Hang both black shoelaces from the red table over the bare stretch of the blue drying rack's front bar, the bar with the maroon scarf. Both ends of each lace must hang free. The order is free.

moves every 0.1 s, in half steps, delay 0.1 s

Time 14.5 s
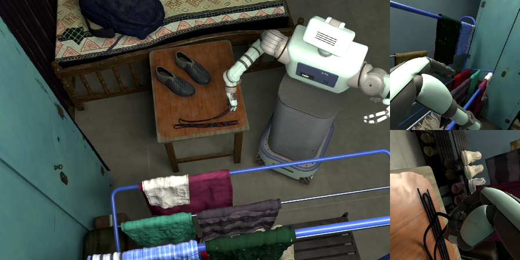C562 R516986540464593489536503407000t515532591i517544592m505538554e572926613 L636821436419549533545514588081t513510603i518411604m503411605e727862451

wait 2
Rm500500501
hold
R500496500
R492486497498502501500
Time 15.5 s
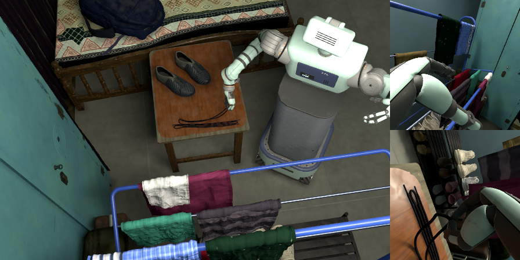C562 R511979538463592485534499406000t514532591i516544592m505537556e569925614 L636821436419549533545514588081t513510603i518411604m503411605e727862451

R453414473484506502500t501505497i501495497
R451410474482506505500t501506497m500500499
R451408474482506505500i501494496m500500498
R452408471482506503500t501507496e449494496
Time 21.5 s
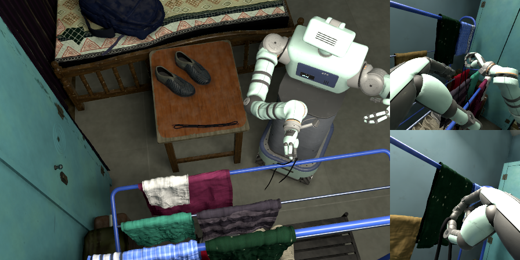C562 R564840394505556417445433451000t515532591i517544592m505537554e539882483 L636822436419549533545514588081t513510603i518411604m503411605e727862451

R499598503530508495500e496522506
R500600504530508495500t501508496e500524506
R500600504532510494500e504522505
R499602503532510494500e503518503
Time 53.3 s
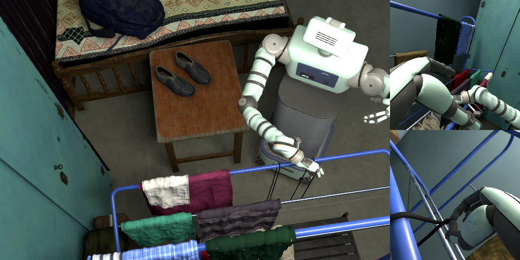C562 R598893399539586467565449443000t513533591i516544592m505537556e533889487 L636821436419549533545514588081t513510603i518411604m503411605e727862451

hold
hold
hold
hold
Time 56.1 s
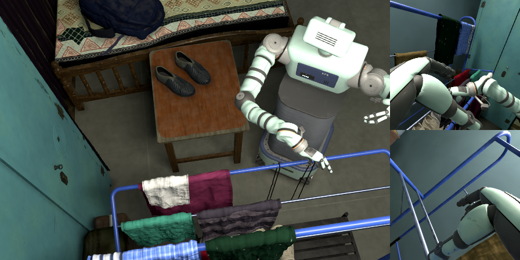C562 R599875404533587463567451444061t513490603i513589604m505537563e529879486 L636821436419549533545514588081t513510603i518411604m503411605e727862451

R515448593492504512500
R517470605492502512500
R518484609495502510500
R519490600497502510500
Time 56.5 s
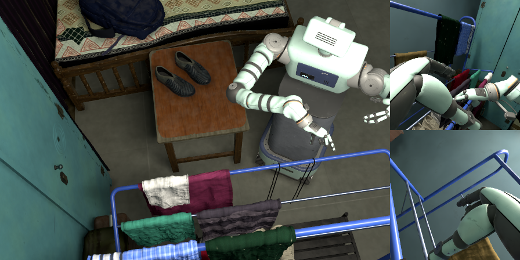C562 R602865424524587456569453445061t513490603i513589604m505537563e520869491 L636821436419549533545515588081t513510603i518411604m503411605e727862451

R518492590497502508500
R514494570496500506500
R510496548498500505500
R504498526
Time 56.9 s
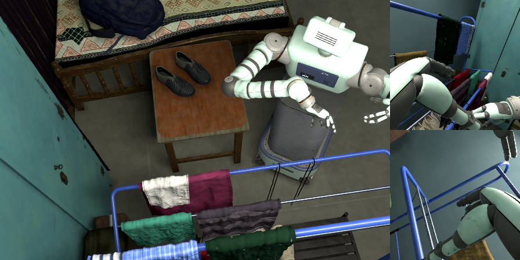C562 R605864441518586453571455445061t513490603i513589604m505537563e515863496 L636821436419549533545515588081t513510603i518411604m503411605e727862451

hold
R500498504
hold
hold
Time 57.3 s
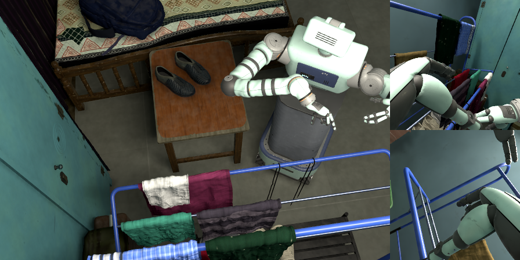C562 R605864443517587453571456445061t513490603i513589604m505537563e515862496 L636821436419549533545514588081t513510603i518411604m503411605e727862451

hold
hold
hold
hold
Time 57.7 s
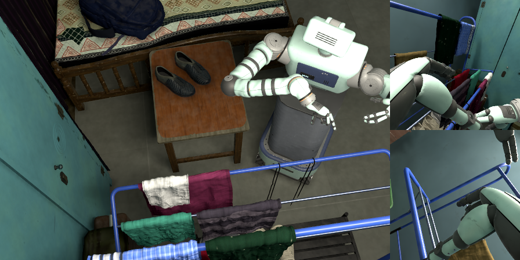C562 R605864443517587453571456445061t513490603i513589604m505537563e515862496 L636821436419549533545515588081t513510603i518411604m503411605e727862451

hold
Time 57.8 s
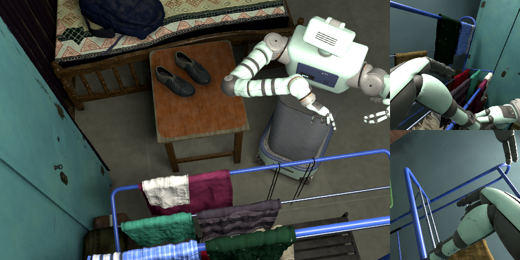C562 R605864443517587453571456445061t513490603i513589604m505537563e515862496 L636821436419549533545514588081t513510603i518411604m503411605e727862451

hold
hold
hold
hold
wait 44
done
